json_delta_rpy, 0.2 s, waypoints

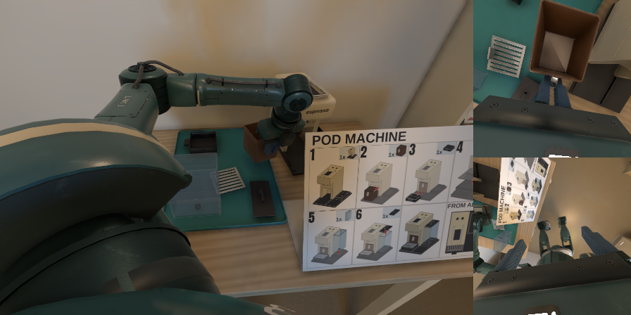R 411 -64 552, 0 0 -100, 0 -100 0, 110. L 473 384 104, 8 30 -95, 96 -27 0, 9. Base. Head 50 41. Camera 83 65 507, 48 58 -66, 77 -64 0

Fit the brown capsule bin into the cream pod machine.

{"right": {"position": {"x": 0.1, "y": -0.1, "z": 0.0}}, "left": {"position": {"x": 25.2, "y": -39.8, "z": 6.0}, "rotation": {"roll": -1.0, "pitch": 0.8, "yaw": 7.9}, "grip": 0.00}, "base": {"forward": 0.1, "left": 0.0, "turn_left": 0.0}}
